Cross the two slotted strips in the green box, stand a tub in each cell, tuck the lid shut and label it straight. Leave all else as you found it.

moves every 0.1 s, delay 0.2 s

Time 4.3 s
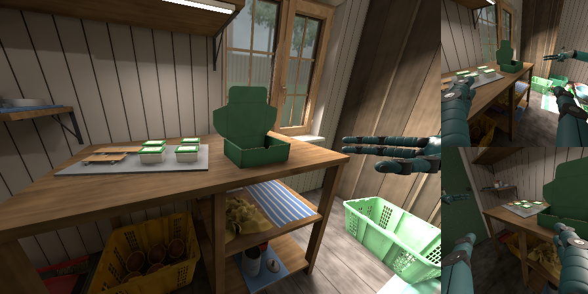C519 R567526315409515539540507591126t500425646i512574647m488574647e612524218 L430517271566507575575503434126t500575645i512426647m488426647e434548176 E462519

hold
B504499497
B515495489
B529490478
B542486469
B551482463
B555481460
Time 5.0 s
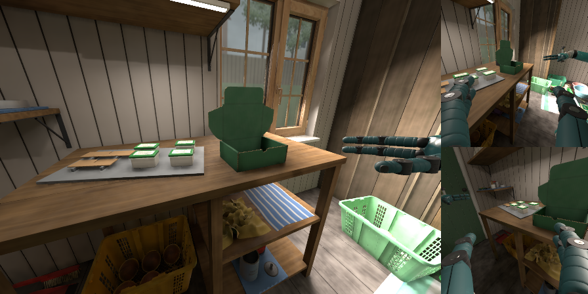C519 R567526315409515539540507591126t500425646i512574647m488574647e613524217 L430516271566506575575504434126t500575645i512426647m488426647e435548173 E462519

B554481459
B549483463
B540486470
B527491480
B512496491
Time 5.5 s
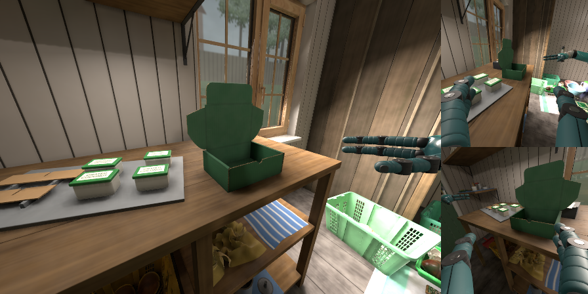C519 R567526315409515539540507591126t500425646i512574647m488574647e613524217 L430517271566507575575503434126t500575645i512426647m488426647e434548176 E462519

hold
B499500500
B501500499
B503499497
B505498497
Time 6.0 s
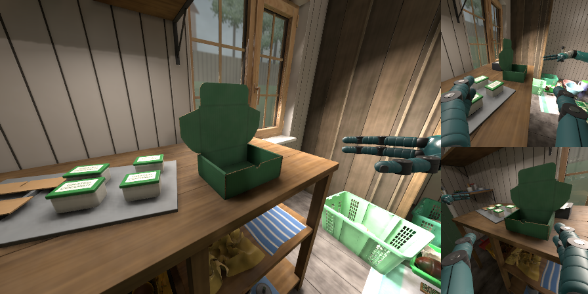C519 R567526315409515539540507591126t500425646i512574647m488574647e612524219 L430517271566506575575503434126t500575645i512426647m488426647e434548177 E462519

B506498496
B506498496
B506498495
B507498495
B508498495
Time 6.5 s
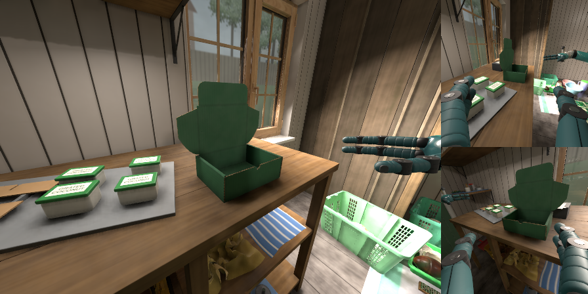C519 R567526315409515539540507591126t500425646i512574647m488574647e613524218 L430517271566507575575503434126t500575645i512426647m488426647e434548176 E462519

B508498494
B508497493
B509497493
B510497493
B510497493
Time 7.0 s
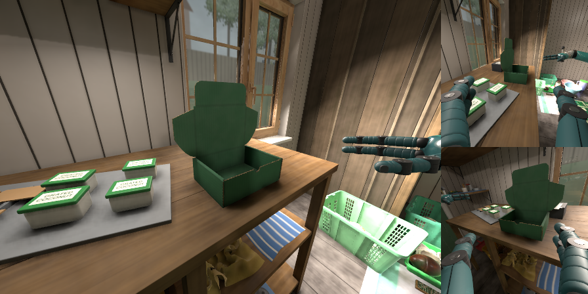C519 R567526315409515539540507591126t500425646i512574647m488574647e613524218 L430517271566507575575503434126t500575645i512426647m488426647e434548175 E462519

B510497493
B510497493
B510496492
B511496492
B511497492
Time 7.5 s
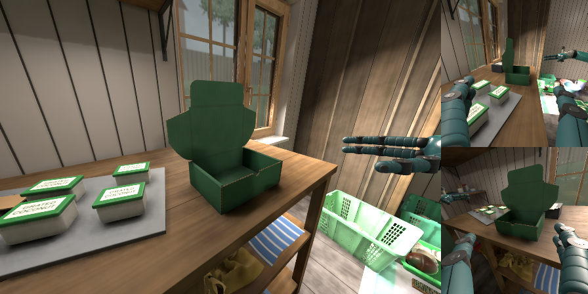C519 R567526315409515539540507591126t500425646i512574647m488574647e613524218 L430517271566507575575503434126t500575645i512426647m488426647e434548175 E462519

B510497493
B509497493
B509497493
B510497493
B509497493
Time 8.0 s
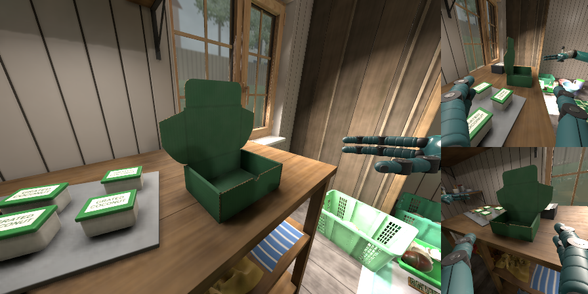C519 R567526315409515539540507591126t500425646i512574647m488574647e613524218 L430517271566507575575503434126t500575645i512426647m488426647e434548175 E462519

B508497494
B508498494
B507498495
B506498495
B506498496
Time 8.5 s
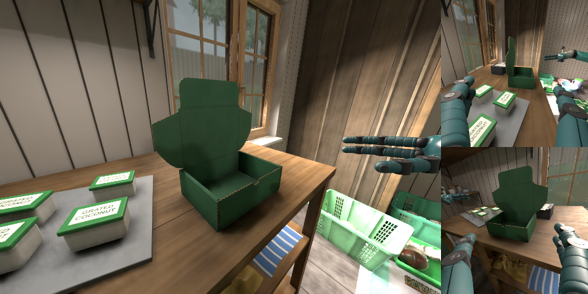C519 R567526315409515539540507591126t500425646i512574647m488574647e612524218 L430517271566507575575503434126t500575645i512426647m488426647e434548176 E462519

B505498497
B504499497
B503499497
hold
B501500499
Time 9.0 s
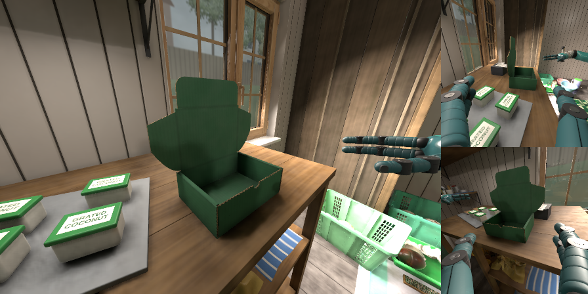C519 R567526315409515539540507591126t500425646i512574647m488574647e612524218 L430517271566507575575503434126t500575645i512426647m488426647e434548176 E462519

hold
hold
hold
hold
hold
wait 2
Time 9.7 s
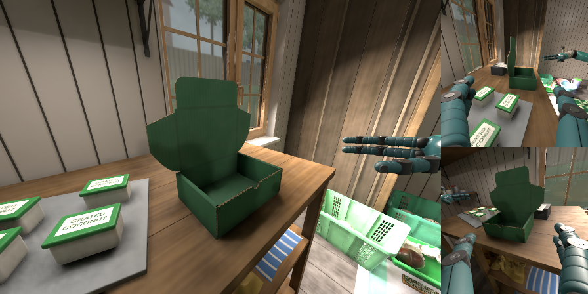C519 R567526315409515539540507591126t500425646i512574647m488574647e612524218 L430517271566507575575503434126t500575645i512426647m488426647e434548176 E462519

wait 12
E504500
E524502
E554505
E583509
E596510
E588509
E560506
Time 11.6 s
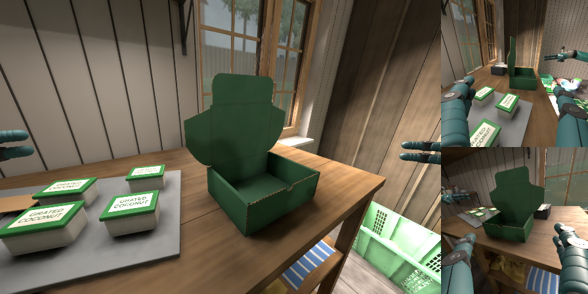C520 R581525301417515554556507583126t500425646i512574647m488574647e609524198 L439516283578507562562503422126t500575645i512426647m488426647e426548189 E472520

hold
hold
hold
hold
hold
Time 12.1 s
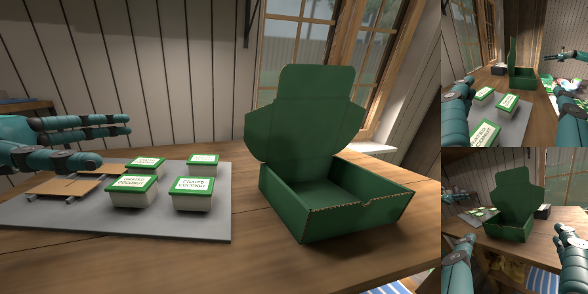C522 R601525272438515577579507561126t500425646i512574647m488574647e595523166 L460515299593507535535503406126t500575645i512426647m488426647e418547214 E490522

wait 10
R493496508504496497500t500503500i500497500m500497500 L498501503494497501500t500497500i500504500m500504500
R486490516508490493500t500512500i500489500m500489500 L495502507487495501500t500488500i500512500m500512500
R477485526512485489500i500488500m500488500 L491503511481492502500t500488500i500512500m500512500
R471481534516481487500t500510499i500489499m500489499 L489504514475489503500t500490500i500511500m500511500
R468479537517479486500t500507499i500490499m500490499 L489504515472488504500t500493500i500511500m500511500
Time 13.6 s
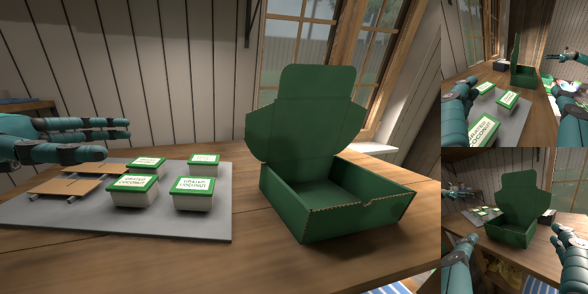C522 R597522277432514572573496569117t500433646i512566647m488566647e598525169 L458516301592512538539492408116t500568646i512434647m488434647e416546214 E490522

R468479537517479485500t500506500i500489500m500489500 L489504515472488504500t500494500i500511500m500511500e483488516
R468479537518479485500t500506500i500488500m500488500 L488504515472488503500t500494500i500511500m500511500e485487519
R468478537518479485500t500506500i500487500m500487500 L488504516472487503500t500494499i500511498m500511498e484485522
R468478537518479485500t500508500i500488500m500488500 L488504516472487504500t500493500i500511494m500511494e484483525
R469478535517480486500t500508500i500488500m500488500 L488504516472488504500t500492500i500512489m500512489
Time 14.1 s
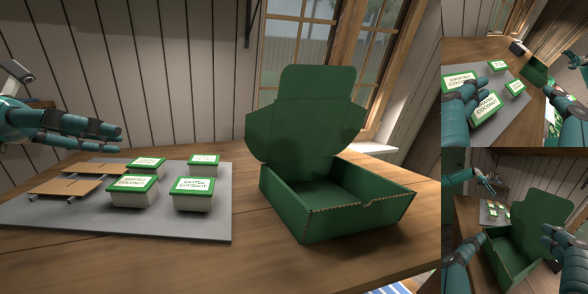C522 R579511296412515546536456582088t500444646i512549647m488549647e613530197 L452519309581539544558453434088t500556646i512451647m488451647e407541221 E490522

R475482529514484488500t500509500i500488500m500488500 L488504516473487503500t500491498i500506493m500506493
R482487521510488491500t500509500i500488500m500488500 L488504516474486503500t500491495i500504493m500504493
R490493510505494495500t500509500i500488500m500488500 L488504515475485504500t500491492
R497498503t500509500i500489500m500489500 L489504515476484504500i500501498m500501498
Rt500512500i500495500m500495500 L489504515478482504500t500495493
